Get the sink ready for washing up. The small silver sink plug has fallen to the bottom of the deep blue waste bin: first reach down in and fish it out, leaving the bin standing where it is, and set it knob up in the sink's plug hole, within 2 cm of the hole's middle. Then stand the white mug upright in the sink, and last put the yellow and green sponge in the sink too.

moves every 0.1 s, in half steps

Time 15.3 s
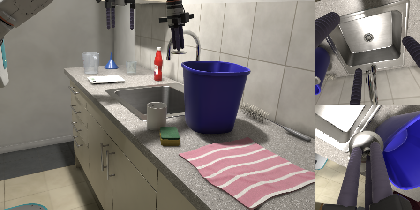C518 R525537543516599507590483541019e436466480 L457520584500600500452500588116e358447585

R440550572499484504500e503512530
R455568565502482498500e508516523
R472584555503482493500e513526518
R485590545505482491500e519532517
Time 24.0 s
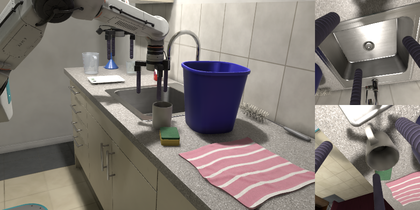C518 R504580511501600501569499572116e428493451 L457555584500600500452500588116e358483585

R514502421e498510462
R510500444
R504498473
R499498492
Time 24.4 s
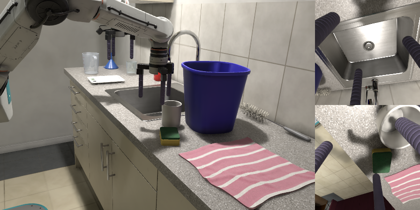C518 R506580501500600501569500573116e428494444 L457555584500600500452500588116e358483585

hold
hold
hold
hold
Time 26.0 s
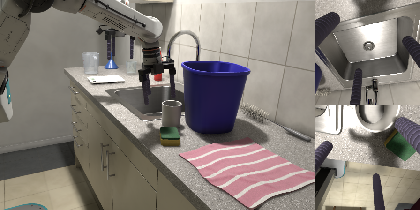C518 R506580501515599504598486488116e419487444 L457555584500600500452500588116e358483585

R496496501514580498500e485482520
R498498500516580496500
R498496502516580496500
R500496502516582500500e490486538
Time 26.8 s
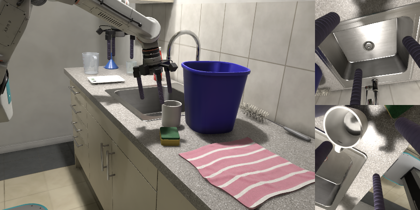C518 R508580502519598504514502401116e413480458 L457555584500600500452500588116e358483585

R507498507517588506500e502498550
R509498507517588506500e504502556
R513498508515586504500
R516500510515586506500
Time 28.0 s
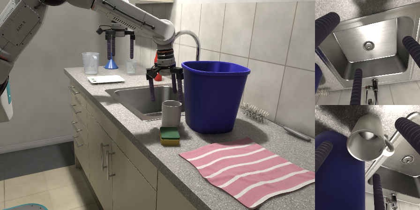C518 R519581507515599504402515486116e419485480 L457555584500600500452500588116e358483585

hold
R500518502e521514493
R504542501e534524483
R506556501e539530476
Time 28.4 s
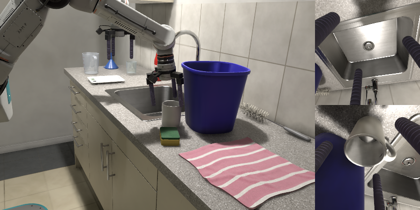C518 R520588507515599504402515485116e422487477 L457555584500600500452500588116e358483585

R507554503e540530472
R505544503e537528474
R500528502e527524480
R498514500e517516489
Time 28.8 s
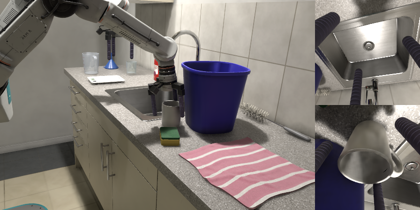C518 R521597508515599504402515485116e428492471 L457555584500600500452500588116e358483585

hold
hold
R496496501500500500460
R496496501500500500460
R498496500500500500460
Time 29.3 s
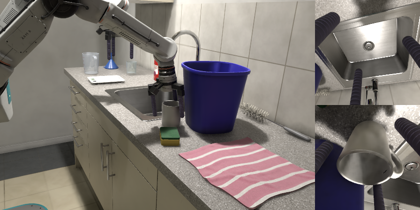C518 R521597508515599504402515485106e428492471 L457555584500600500452500588116e358483585

R498496500500500500461
hold
R496498501
hold
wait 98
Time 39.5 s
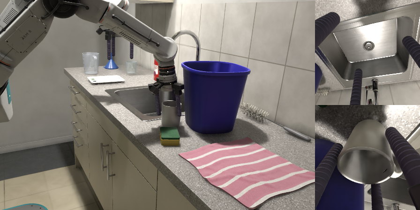C518 R521597508515599504402515485082e428492471 L457555584500600500452500588116e358483585

R490472500e499498482
R480448501500498500500e492490461
R471436525500494498500e488488472
R464442554500488500500e486488504
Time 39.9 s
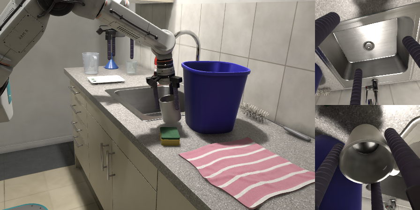C518 R518589509515599504403516483079e426489465 L457555584500600500452500588116e358483585

R466458580500484500500
R470478596500482500500
R477494601500482500500
R487496599502482500500
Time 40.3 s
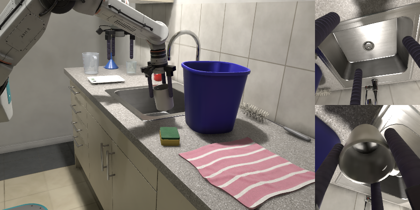C518 R512584529514599506406515471078e425489473 L457555584500600500452500588116e358483585

R493500598502482500500
R497502600502482500500
R501510599500484500500e523544573
R506522594500484498500e523552573
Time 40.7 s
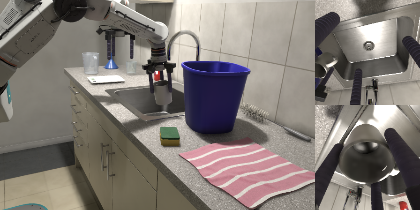C518 R512585551512599507410514458078e429496486 L457555584500600500452500588116e358483585

R506546580502486498500e527558561
R505568558e527558546
R501584532502496500500e527552532
R500592512e527548518
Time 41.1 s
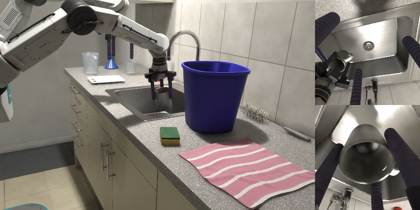C518 R513600565512599508413514452078e434507497 L457555584500600500452500588116e358483585

R498596502502500498500e535552503
R500596500e536558501
R500592500e530558510
R498584502
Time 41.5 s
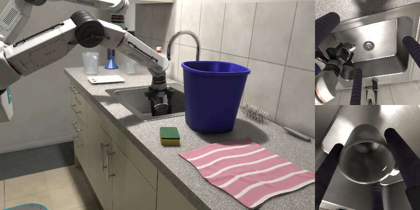C518 R514622565512599509414515452078e440517498 L457555584500600500452500588116e358483585

R498566502
R498546500
R496520499
R496502499
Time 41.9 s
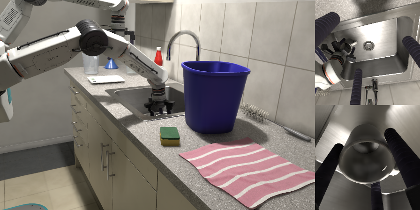C518 R514633566513599509414515452078e443523500 L457555584500600500452500588116e358483585

hold
hold
R496502499495500507500
R495506497488500516500
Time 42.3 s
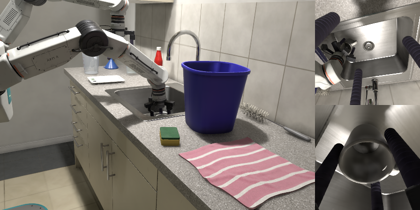C518 R514634566511599507413513452078e443525500 L457555584500600500452500588116e358483585

R493508497487500518500
R494508499487500518500
R492506499490500514500
R494504499493500507500
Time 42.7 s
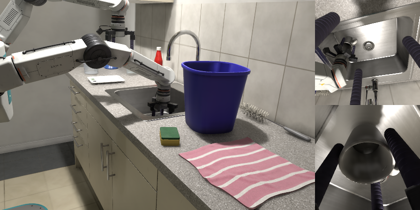C518 R513636565497600498413496451078e444537507 L457555584500600500452500588116e358483585

R496506499496500503500
R496510499500500502528
R496506499500500500500
hold
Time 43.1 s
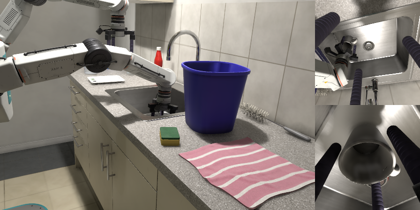C518 R513638565495600496413494452100e444540509 L457555584500600500452500588116e358483585

R496498499
hold
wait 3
R497498496
hold
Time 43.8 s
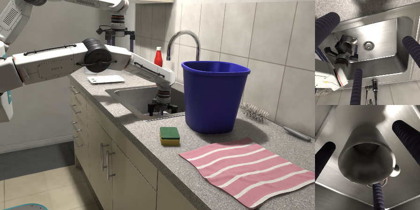C518 R513638565495600496413494452106e444540508 L457555584500600500452500588116e358483585

R496498499
hold
hold
R498470500
R500440500
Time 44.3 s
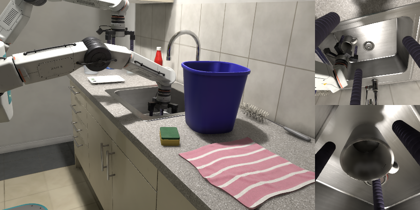C518 R513635565495600496413494451106e444539508 L457555584500600500452500588116e358483585

R500414500
R494404499
R485402492504498497500e484434486
R475406484505498495504
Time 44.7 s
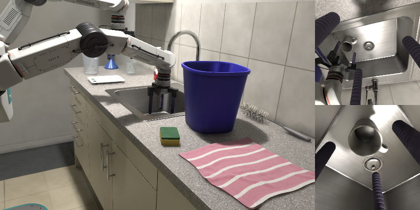C518 R511615564497600498413496451106e441526505 L457555584500600500452500588116e358483585

R472416460503498493500
R474428437503496495500
R481444416
R488458405500498500500
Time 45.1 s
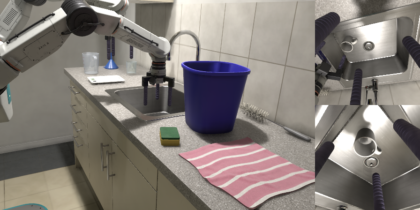C518 R507600550500600501414501449110e436506490 L457555584500600500452500588116e358483585

R491470402
R493472402e488466437
R497474397498498502500e488472437
R497474399
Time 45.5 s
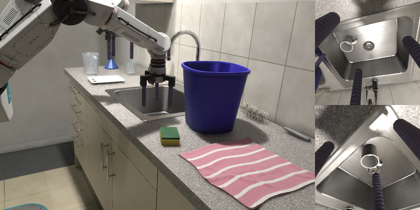C518 R506595528500600501415501448110e432496474 L457555584500600500452500588116e358483585

R501482399498498500500
R507486398
R515494397
R519500400e501508453
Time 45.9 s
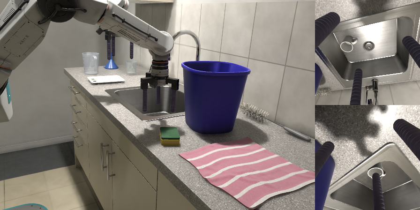C518 R509593505500600501415501447110e430493458 L457555584500600500452500588116e358483585

R523504401e504512459
R524508403498498500500e508516458
R526508407e510520460
R525508411e509520466
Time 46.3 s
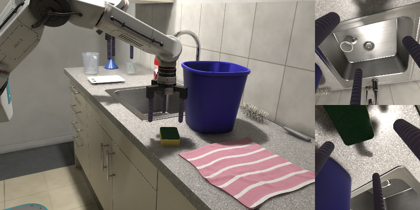C518 R515595484500600501416500446110e430496447 L457555584500600500452500588116e358483585

R517506429
R513504450
R506500473
hold
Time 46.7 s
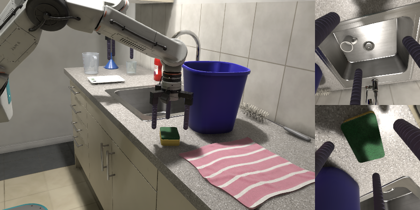C518 R518596474500600500416500446110e430498442 L457555584500600500452500588116e358483585

hold
hold
hold
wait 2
R498498502
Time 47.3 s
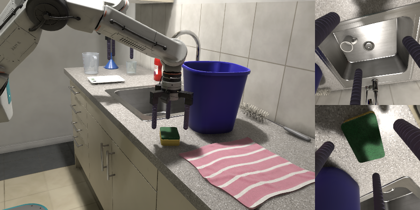C518 R518596474500600500416500446110e430498442 L457555584500600500452500588116e358483585

hold
R496496503
hold
hold
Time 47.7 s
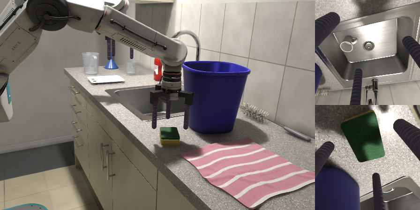C518 R518596475500600500416500446110e430498442 L457555584500600500452500588116e358483585

R498516502500498500500
R499534504500496500500
R499544504500496500500
R499542504502496498500
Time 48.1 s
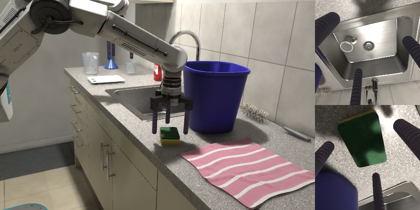C518 R518603475500600500417500444110e433501442 L457555584500600500452500588116e358483585

R496534503
R496520503500498500500
R498510502500498500500
hold
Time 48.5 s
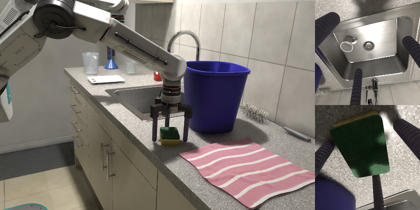C518 R518609476500600500418500443110e435503442 L457555584500600500452500588116e358483585

hold
R496496501500500500460
R496496501500500500460
R496496501500500498460
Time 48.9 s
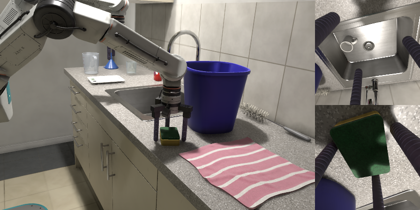C518 R518609476500600500418500443086e435503442 L457555584500600500452500588116e358483585

R498496500500500498460
R498496500500500500484
hold
R496498501
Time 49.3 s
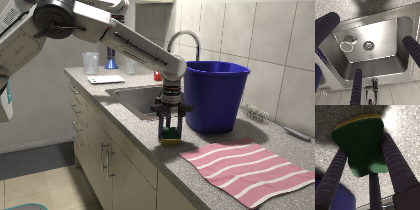C518 R518608476500600500418500443060e434503442 L457555584500600500452500588116e358483585

hold
hold
hold
R496470501 L481492523
R493442505e488480512 L466484546
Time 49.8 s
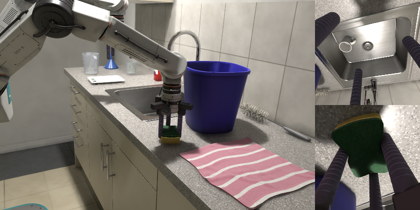C518 R518605476500600501418501443060e434502441 L455554587500600500452500588116e357482586

R482432531 L452478560
R473440561 L448478569
R468464584 L450478572
R468488598 L455480565
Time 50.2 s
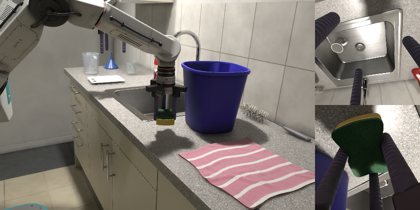C518 R512595490501600500418501443060e430496447 L445550602500600500452500588116e347478593

R469498600 L462484554
R469496600e503492562 L470486541
R465494600 L481490521
R463494601 L491494507
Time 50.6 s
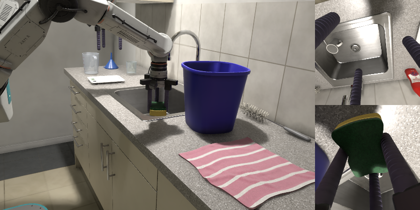C518 R506594513500600500418500443060e430493459 L440547609500600500452500588116e341477597

R467494600 L496498501
R469496600
R471496602
R473496603e503512574
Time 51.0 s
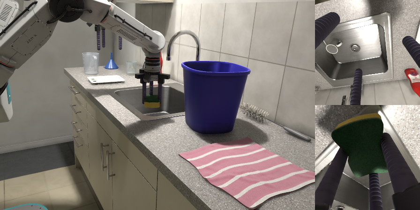C518 R500594535500600500418500443060e430494472 L440547609500600500452500588116e342477597

R475500603e502516579
R477500603
R481502602
R481504604
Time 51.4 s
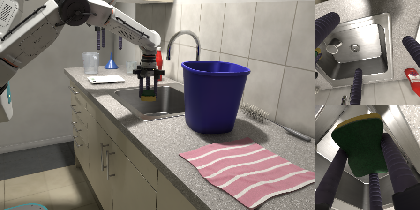C518 R495595558500600500418500443060e430497489 L440547609500600500452500588116e341476597

R481504604
R483502602
R483502602
R483506602
